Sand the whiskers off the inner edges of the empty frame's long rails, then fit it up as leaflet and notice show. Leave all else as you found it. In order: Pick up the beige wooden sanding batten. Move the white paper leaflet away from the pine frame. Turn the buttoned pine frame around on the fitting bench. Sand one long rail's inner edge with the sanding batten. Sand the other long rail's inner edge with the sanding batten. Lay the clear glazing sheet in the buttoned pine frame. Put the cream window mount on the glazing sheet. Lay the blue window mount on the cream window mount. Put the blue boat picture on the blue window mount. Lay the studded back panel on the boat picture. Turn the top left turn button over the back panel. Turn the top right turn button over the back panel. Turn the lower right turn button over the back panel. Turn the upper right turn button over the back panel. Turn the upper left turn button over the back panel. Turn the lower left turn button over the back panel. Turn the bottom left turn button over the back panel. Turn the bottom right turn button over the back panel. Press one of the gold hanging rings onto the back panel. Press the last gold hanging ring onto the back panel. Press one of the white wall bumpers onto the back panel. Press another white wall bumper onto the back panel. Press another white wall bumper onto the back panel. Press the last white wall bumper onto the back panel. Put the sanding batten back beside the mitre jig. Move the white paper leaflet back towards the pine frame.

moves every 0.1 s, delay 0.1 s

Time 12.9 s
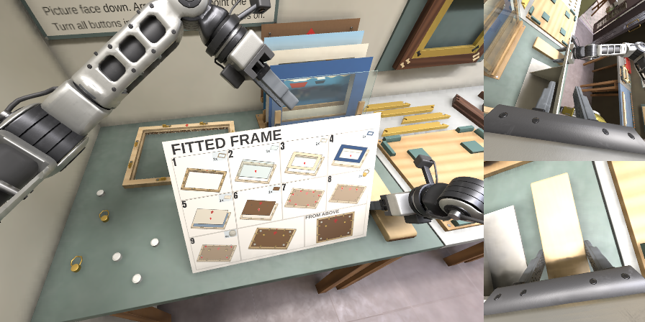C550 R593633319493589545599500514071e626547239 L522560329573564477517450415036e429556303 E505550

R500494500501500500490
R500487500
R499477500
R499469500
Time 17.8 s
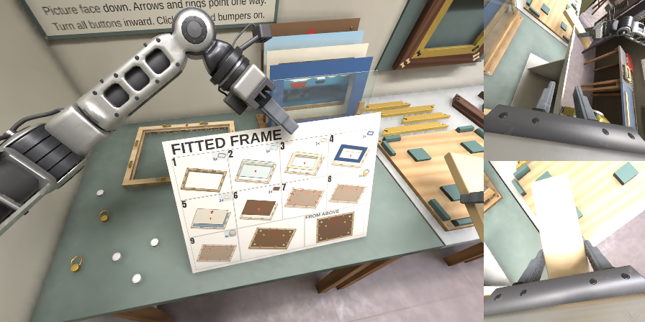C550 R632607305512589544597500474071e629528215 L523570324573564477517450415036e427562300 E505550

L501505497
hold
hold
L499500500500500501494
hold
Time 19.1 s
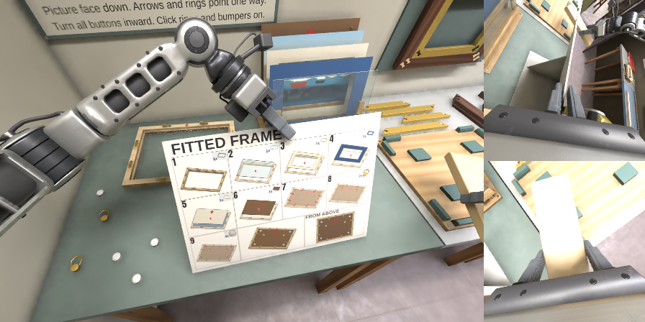C550 R632607305512589544597500474071e629528215 L523572323573565477517450415012e426563299 E505550

hold
L500500500500500500497
hold
hold
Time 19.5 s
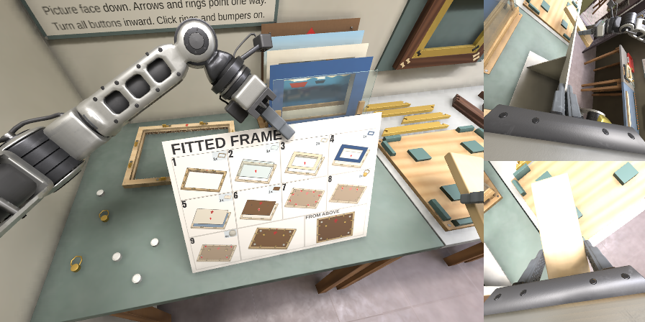C550 R632607305512589544597500474071e629528215 L523572322573564477517450415003e426563299 E505550

L500497500
L500494500
L500488500
L500482499499500500504
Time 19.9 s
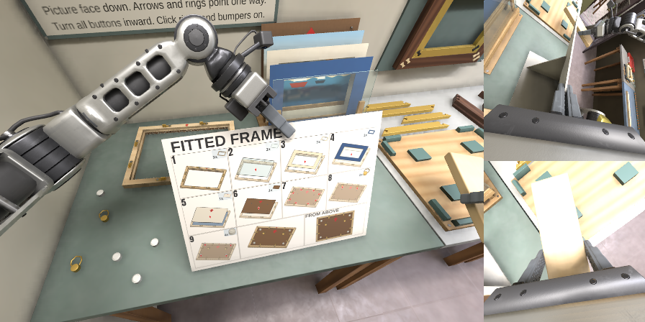C550 R632607305512589544597500474071e629528215 L523571323573565477517451415003e426563299 E505550

L503479500
L508482501
L517488503
L527494505500501499500
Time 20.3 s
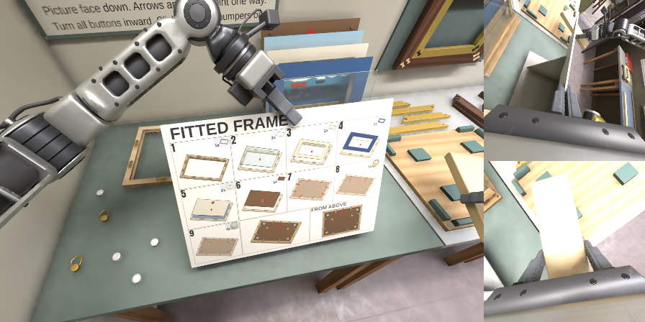C550 R632607305512589544597500474071e629528215 L525563323573565477517450415003e429559302 E505550

L535497506
L538499507
L539500507499500500500
L539501507
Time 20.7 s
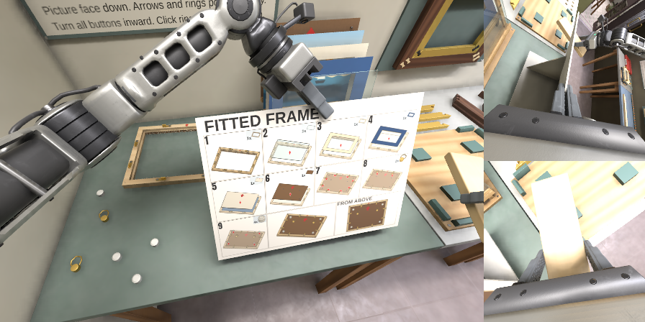C550 R632607305512589544597500474071e629528215 L540562326573564476516450415003e441556305 E505550

L539500506
L538500506
L534501506500501500500
L528504505
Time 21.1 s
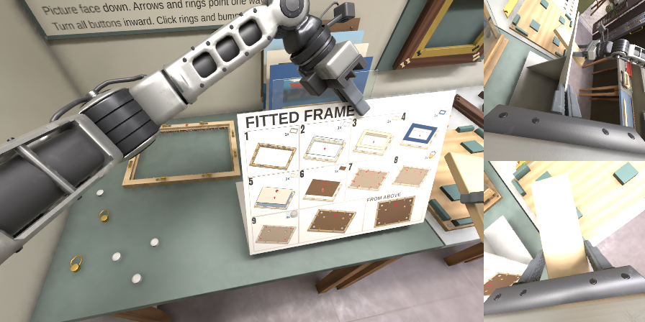C550 R632607305512589544597500474071e629528215 L557563328572564475515450415003e458551305 E505550

L520507503
L511510502
L504512501
L501514500
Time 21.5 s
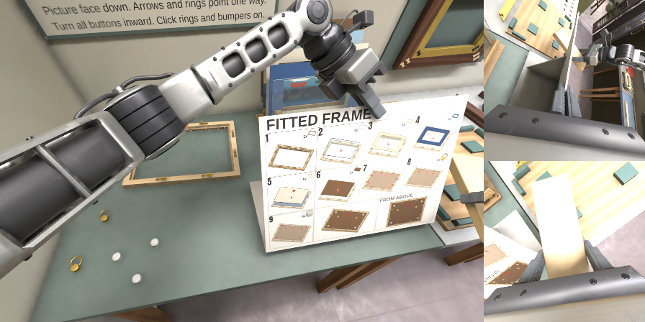C550 R632607305512589544597500474071e629528215 L565567330572565475515450414003e468549303 E505550

L500513500
L499510500
L499505499
hold
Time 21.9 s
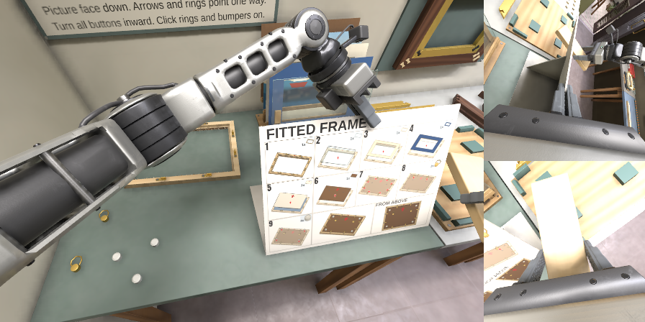C550 R632607305512589544597500474071e629528215 L565572330572564475515450415003e468551302 E505550

L500501500500500500533
hold
hold
hold
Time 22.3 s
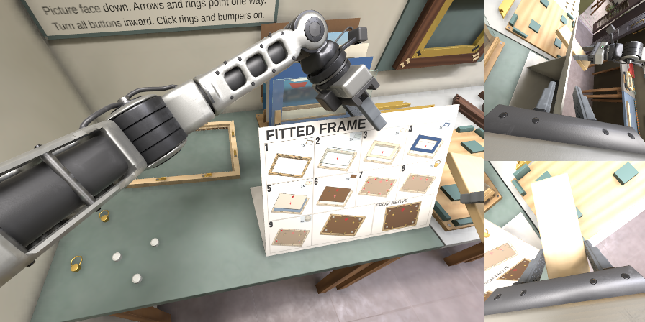C550 R632607305512589544597500474071e629528215 L565572330573564475515450415036e468552302 E505550

L499498500
L499495502
L499490505
L499485508
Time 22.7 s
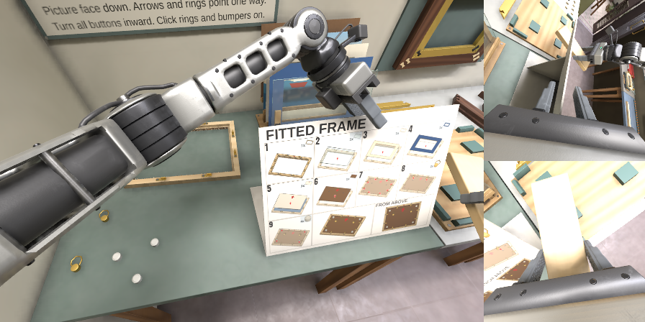C550 R632607305512589544597500474071e629528215 L565570331573564475515450415036e468551303 E505550

L498481510
L498479511
L498482510
L499487508
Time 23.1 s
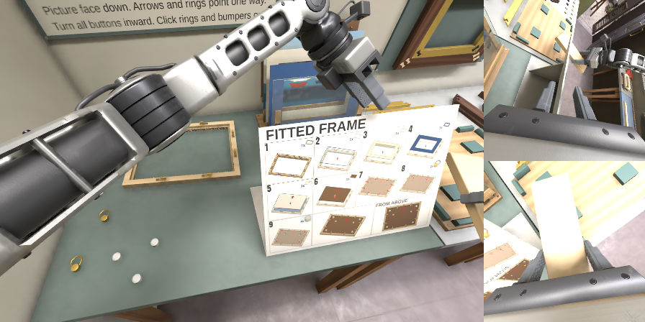C550 R632607305512589544597500474071e629528215 L564562335573564475515450415036e471544303 E505550

L499492504
hold
hold
hold
R495488497500503504500 L489497501501501497500e484504505
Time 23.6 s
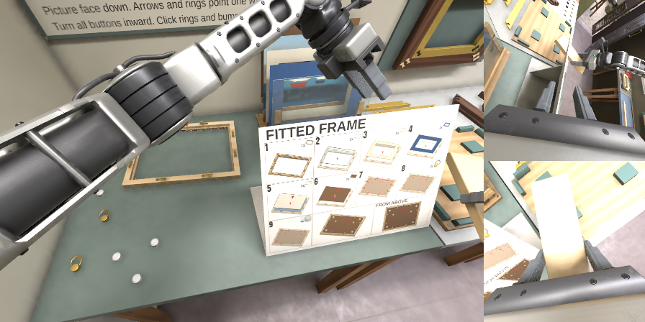C550 R632607305512589544597500474071e629528215 L564560336572564475515450415036e472542303 E505550

R489475494500507508500e499497487 L475491501503503494504
R482456490500511514500e496496478 L456484500506505488500
R476442486500515519500 L442478499509506484504
R473434483500517522500 L433476499510507482500
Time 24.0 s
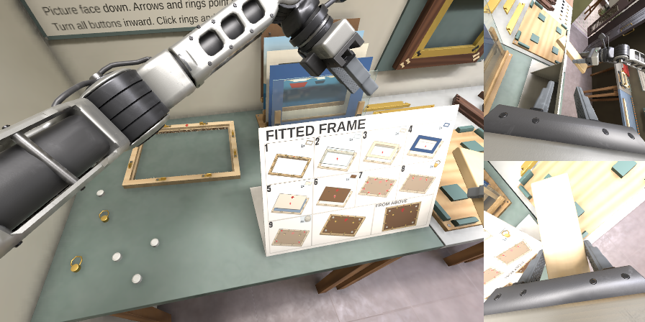C550 R626594302503590543591515462071e627527207 L551556337579556475504455411044e452551306 E505550

R471432483499517523500 L432475498509508481503
R470434485499517523500 L432475499509508481500
R467437486498515522500e497503492 L432476500510507482500
R459447488495508519500e502506504 L435480503511506484500
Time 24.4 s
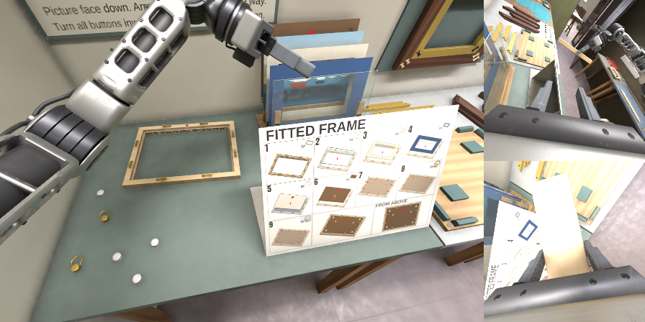C550 R614566295484589543569541441071e625526200 L522545337589537473485470406047e430560302 E505550

R450459490492500515500 L440488508513503487503
R439474493489492511500 L451506520516496494500
R430486494487485509500 L462524532518489500500
R426492496486480507500 L472540544520482506500
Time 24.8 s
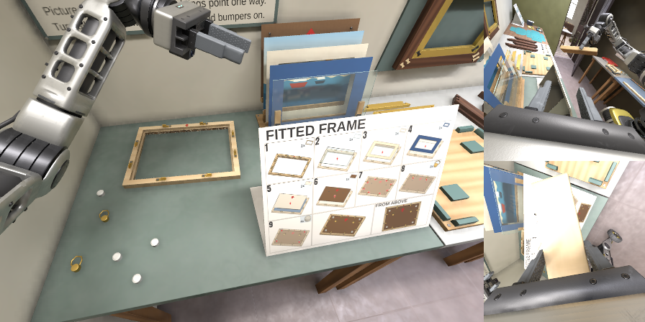C550 R595551291468588533561547436071e628527207 L500542341593528478481490402050e420563297 E505550

R425493496485478506500 L479551552522476511500e481510484
R425493495485478507500 L481556555523473513500
R425492495486479507500e485501578 L480555556524473513500
R426492495486479507500e475499579 L479554555524473513500
